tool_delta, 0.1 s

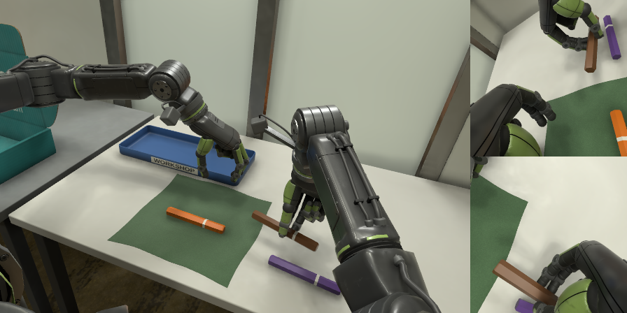R 126 430 457, -26 91 -33, 52 42 74, 15, tips 15 30 124, 24 60 125, 6 60 125, -10 41 57, -22 41 51. L -7 407 592, 0 100 0, -100 0 2, 47, tips 15 -16 124, 24 -77 125, 6 -78 125, -10 -40 66, -22 -40 59. Base. Camera 499, 3 52 85, 100 -6 0

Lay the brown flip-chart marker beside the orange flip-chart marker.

R505482508511502507485t501514496i499493498m500493497r499501499l500500500 L500500500t500501500i500499499m500500500r500500499l500500499 B500500500
